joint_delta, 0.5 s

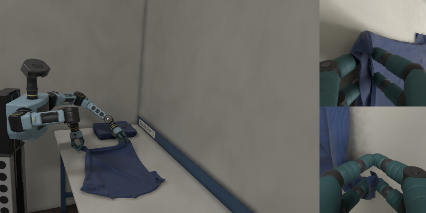R joints 99 -12 -110 100 -96 69 105, 308 129 879, 18 3 -98, -97 -14 -18, 0, tips 19 -4 131, 19 5 132, -19 8 132, -19 -8 132. L joints 78 63 -104 85 -59 16 -64, 622 289 874, 65 -45 -61, 24 -65 72, 0, tips 19 4 131, 19 -11 133, -19 -7 132, -19 5 131. Torso joints 692. Base. Camera 764 -1712 1750, 5 96 -27, 100 -2 9

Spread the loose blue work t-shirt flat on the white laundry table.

R486513508507503502688500t500526483i500461469m500461470r500540470 Lt500473482i500542469m500539470r500464472 B500500500
